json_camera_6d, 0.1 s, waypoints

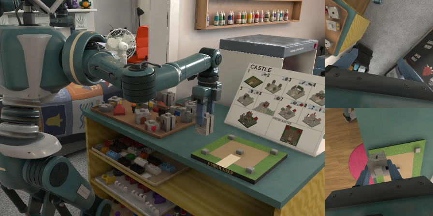R 144 38 1065, -2 94 33, 65 -24 72, 44. L -498 -334 1582, -2 94 33, -93 -14 35, 110. Base. Camera 1322, 2 -94 -33
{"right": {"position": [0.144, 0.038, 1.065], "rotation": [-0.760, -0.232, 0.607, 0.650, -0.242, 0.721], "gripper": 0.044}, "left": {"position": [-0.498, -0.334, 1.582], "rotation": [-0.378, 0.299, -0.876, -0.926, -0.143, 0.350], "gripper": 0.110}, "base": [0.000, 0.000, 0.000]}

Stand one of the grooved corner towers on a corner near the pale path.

{"right": {"position": [0.157, 0.075, 1.056], "rotation": [-0.753, -0.230, 0.616, 0.658, -0.239, 0.714], "gripper": 0.039}, "left": {"position": [-0.498, -0.334, 1.583], "rotation": [-0.378, 0.299, -0.876, -0.926, -0.143, 0.350], "gripper": 0.110}, "base": [0.001, 0.000, 0.000]}
